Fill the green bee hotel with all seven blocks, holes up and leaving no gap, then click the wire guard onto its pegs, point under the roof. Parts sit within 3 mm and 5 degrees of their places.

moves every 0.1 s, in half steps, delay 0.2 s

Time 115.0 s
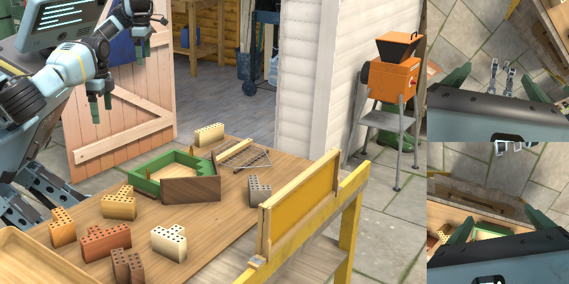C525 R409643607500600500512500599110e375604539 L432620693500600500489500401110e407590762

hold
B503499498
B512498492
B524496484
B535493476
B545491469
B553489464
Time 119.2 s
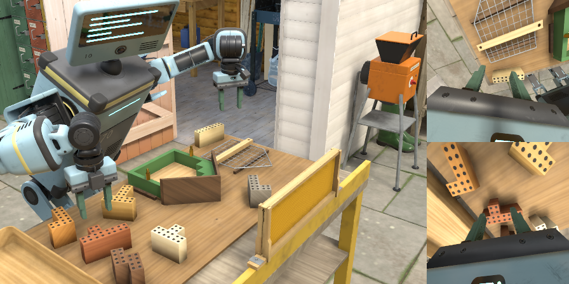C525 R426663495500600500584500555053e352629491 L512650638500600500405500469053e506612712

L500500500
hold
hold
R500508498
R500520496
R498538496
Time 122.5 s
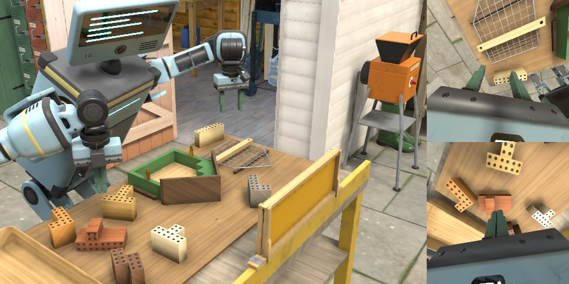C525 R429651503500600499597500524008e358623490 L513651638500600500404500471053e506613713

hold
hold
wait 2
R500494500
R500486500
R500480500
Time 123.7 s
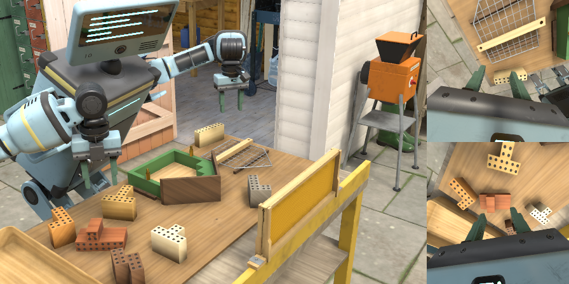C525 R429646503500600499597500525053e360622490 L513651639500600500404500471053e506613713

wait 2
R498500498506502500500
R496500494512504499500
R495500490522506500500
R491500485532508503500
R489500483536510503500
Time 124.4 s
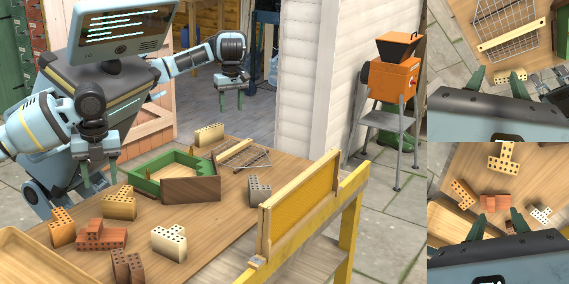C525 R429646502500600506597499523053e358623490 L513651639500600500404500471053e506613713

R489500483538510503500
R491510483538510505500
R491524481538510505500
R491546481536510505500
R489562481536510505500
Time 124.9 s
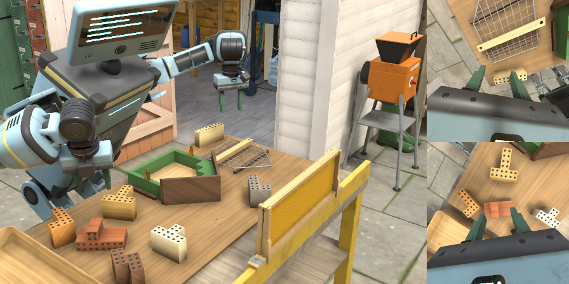C525 R426648498499592539599496512053e356626490 L513651639500600500404500471053e506613713

R489568483538510507500
R491566483536508507500
R495552486526506506500
R497536492516504503500
R498518498
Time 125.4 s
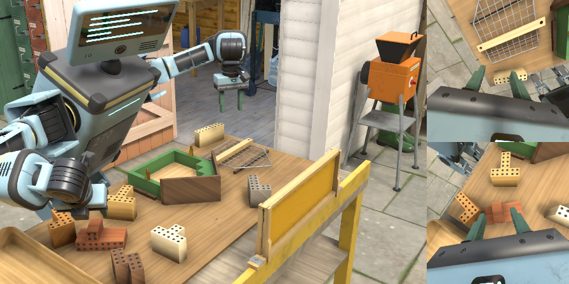C525 R424664493499574567600499503053e356631490 L513651638500600500404500471053e506613713

hold
R500500500500500500500
hold
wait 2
R500508502
R498518506500500502500
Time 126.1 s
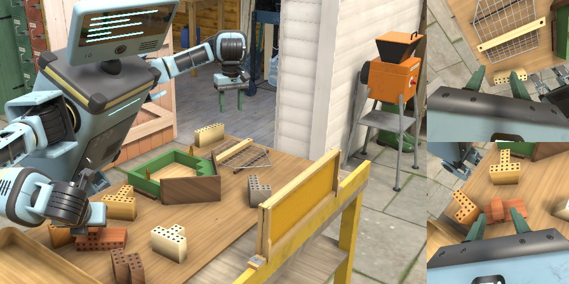C525 R423668492499570571600500502053e356632490 L513651638500600500404500471053e506613713

R497524514
R498524520
R498522522
R498522522
R501518518
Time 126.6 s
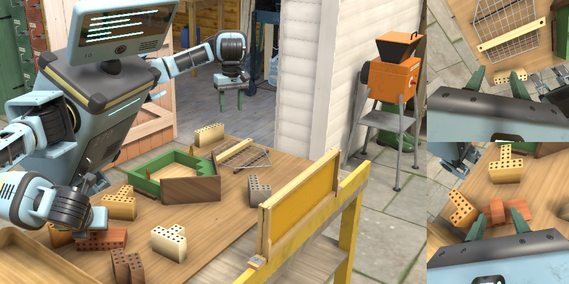C525 R423673495498571571600501502053e355633490 L513651638500600500404500471053e506613713

R501514514
R499508508
R500504504
hold
hold
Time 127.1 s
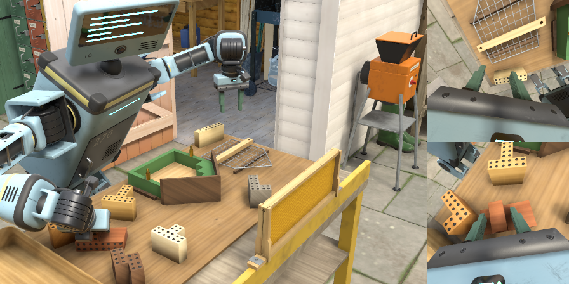C525 R423677499498571571600501502053e353634491 L513651638500600500404500471053e506613713

R500500500500500500464
hold
hold
hold
hold
hold
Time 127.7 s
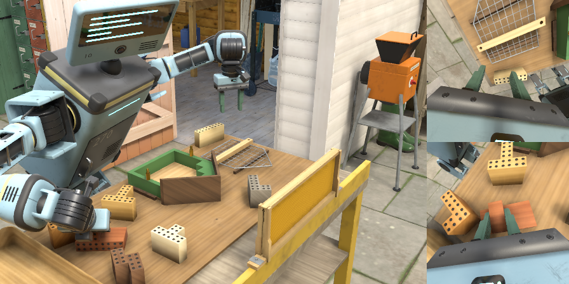C525 R423677499498571571600501502028e353634491 L513651638500600500404500471053e506613713

R500482500500500500490
R500460500
R500430500
R500408500
R504408502502504500500e504478500 Le500502500
R508424505504510498500
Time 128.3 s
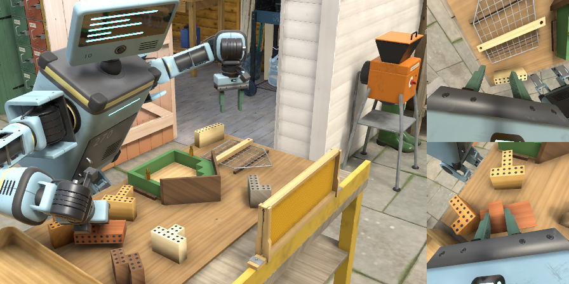C525 R423668499499571571600501501028e353633491 L513651638500600500404500471053e506613713

R518452505508518499500
R525478508514526499500
R533492509516532499500
R535496509518534501500
R535496511518534501500
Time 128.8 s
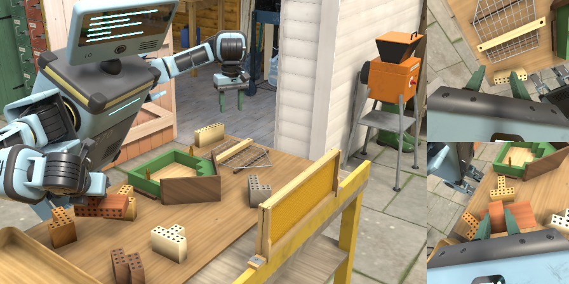C525 R426652501508566574599500489028e353630491 L513651639500600500404500471053e506614713

R535496511518534503500
R533496509518534503500
R534496507518534505500
R534498507518534505500
R534496507517534507500
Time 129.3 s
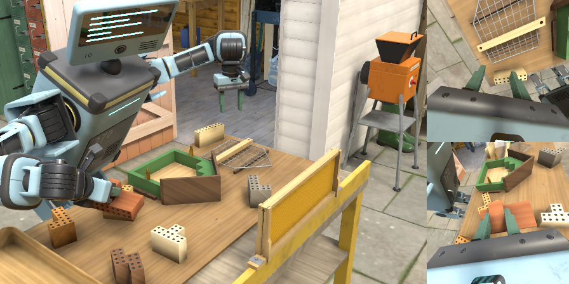C525 R436651503532554578591507458028e349632492 L513651638500600500404500471053e506614713

R534496507517534507500
R534496507517532509500
R534498507519532510500
R532498507519532512500
R532498505519532512500
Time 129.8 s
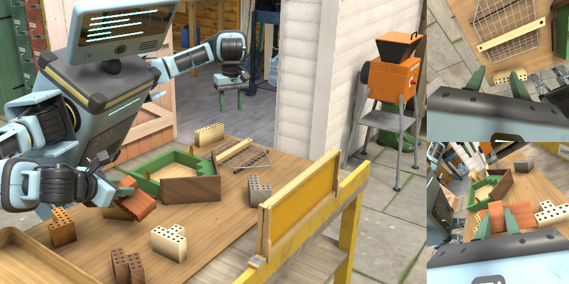C525 R445650505552545573572522435028e345633493 L513651638500600500404500471053e506614713

R532498505517532513500
R532498505519532514500
R532498507519530516500
R530500504519528516500
R530500504519528518500
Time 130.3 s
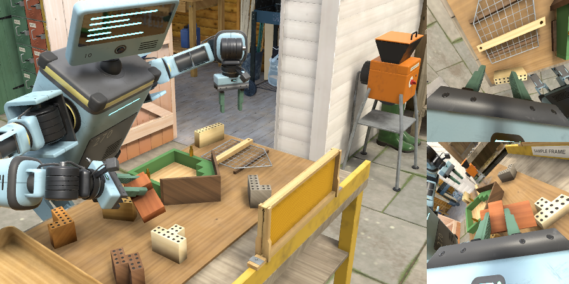C525 R455650506569540561544544422028e343634494 L513651638500600500404500471053e506614713

R530500504519528518500
R530500506519528518500
R530500506520528520500
R530502506520526522500
R528502504520526522500
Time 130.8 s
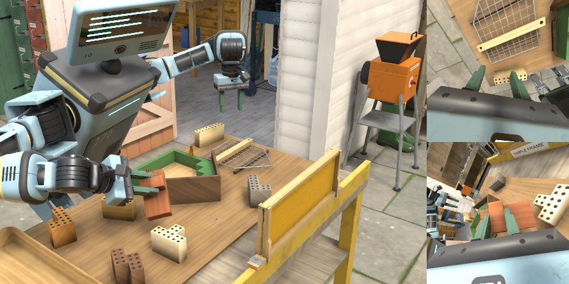C525 R463650508576542549514563423028e346633493 L513651638500600500404500471053e506614713

R528502504520526522500
R528502506520524524500
R527502508520522524500e533482491 Le500502500
R528502506520522524500
R528502506520522526500
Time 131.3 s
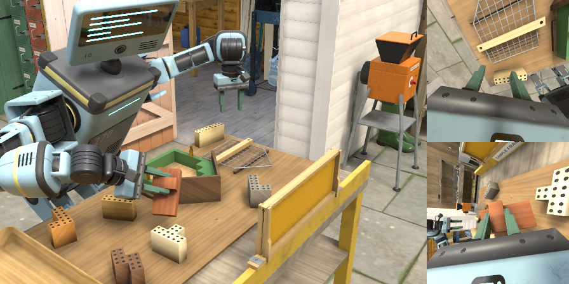C525 R471650509577550540483576437028e353631491 L513651638500600500404500471053e506614713

R526504506522522528500
R526500506522520526500
R525502508520518526500
R525504508520518528500
R525502510522518528500e550470500
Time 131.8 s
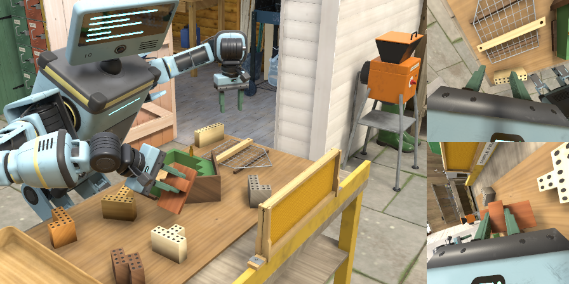C525 R478651511571561536454578458028e364626489 L513651638500600500404500471053e506614713

R525502510522516528500e548470502
R523500510520514530500e552478502
R523502510520514530500e552478504
R523502510522514530500e554478506
R523502510522512530500
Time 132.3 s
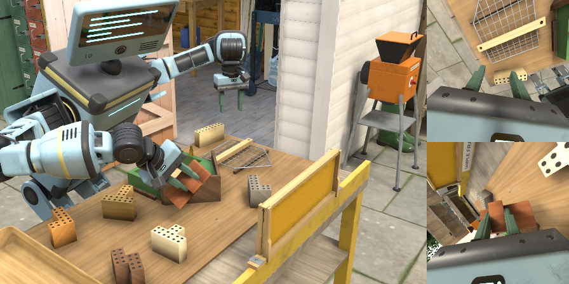C525 R485652513560570538431570479028e375621489 L513651639500600500404500471053e506614713

R523502510522510530500
R525500512520510530500
R523502512520508532500
R523508512522506532500
R523526512522506532500
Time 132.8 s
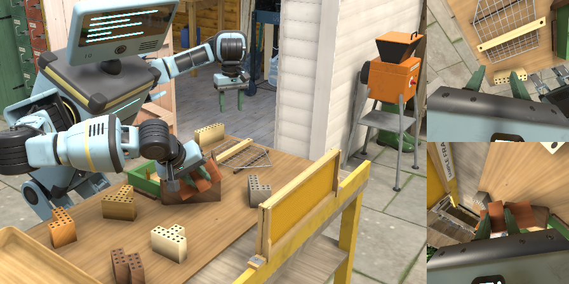C525 R492652517542577548412547502028e393616492 L513651638500600500404500471053e506614713

R523546512522506532500
R523566510522506532500
R523574510522504530500
R521578510518502528500
R517574509514500523500
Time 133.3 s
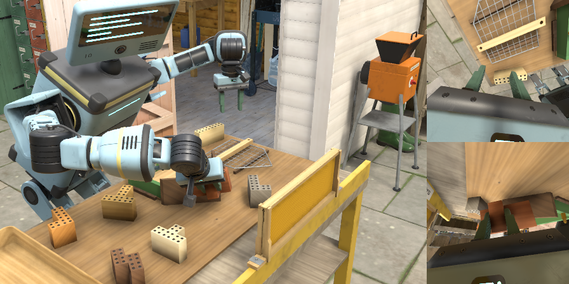C525 R497662519523576561403520513028e408619496 L513651639500600500404500471053e506614713

R509558507511500515500
R504538502506500506500
R502524500
R500516500
R500508500
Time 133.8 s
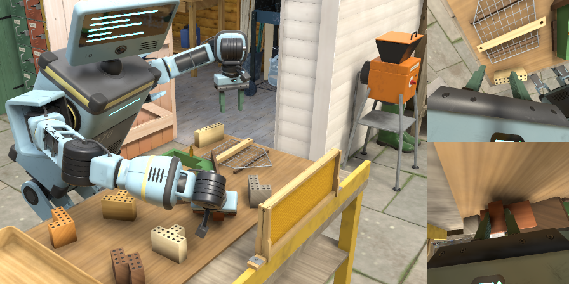C525 R501679521511571570401500515028e421630502 L513651638500600500404500471053e506614713

hold
R500500500
hold
R500500500500500502525
hold
hold
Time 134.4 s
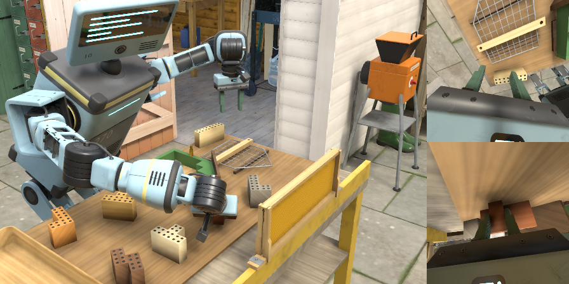C525 R501681521510571570401500515031e421631502 L513651638500600500404500471053e506614713

hold
hold
R498494494
R497484486
R496470474
R495464465
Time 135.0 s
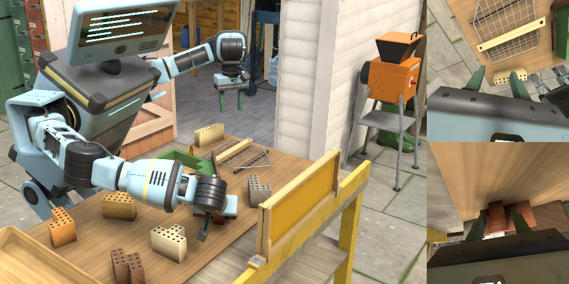C525 R501680521510571570401500515053e421631502 L513651639500600500404500471053e506614713

R496468470
R497478482
R499490492
hold
hold
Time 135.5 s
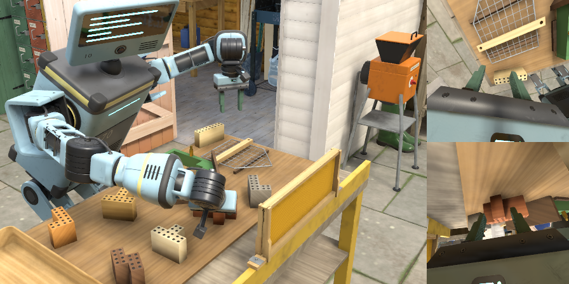C525 R500673514510571570401500515053e422628503 L513651639500600500404500471053e506614713

hold
R500486500
R500470500498500500500
R502454504490500501500
R501452508482500503500e492450503 Le500500498
R501468510474500504500
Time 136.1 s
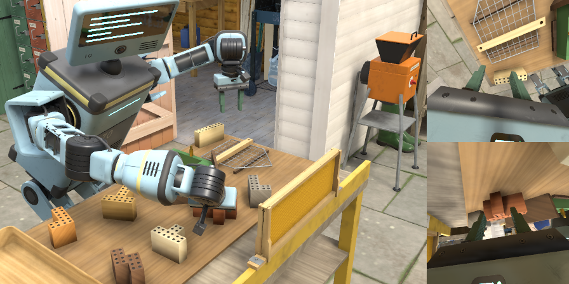C525 R500669514510572569401500515053e422625503 L513651638500600500404500471053e506614713

R501490510468500503500
R503502510465500505500
R503504510465500505500
R501504512463500505500
R501504512463500505500
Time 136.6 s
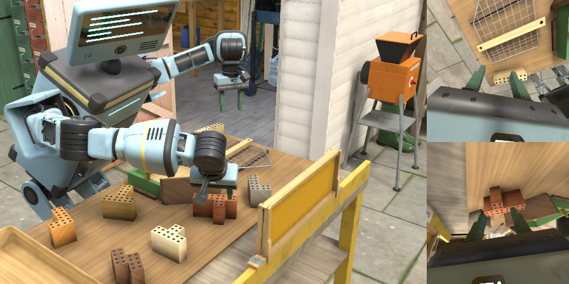C525 R501663516507588547401500515053e421613505 L513651638500600500404500471053e506614713

R503502510465500505500
R503502508465500505500
R501502510468500503500
R501502510470500504500
R502500506476500504500
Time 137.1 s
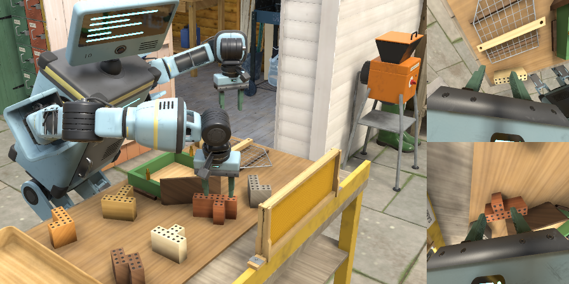C525 R501664519502599515401500515053e423604510 L513651638500600500404500471053e506614713

R502500504484500503500
hold
hold
hold
hold
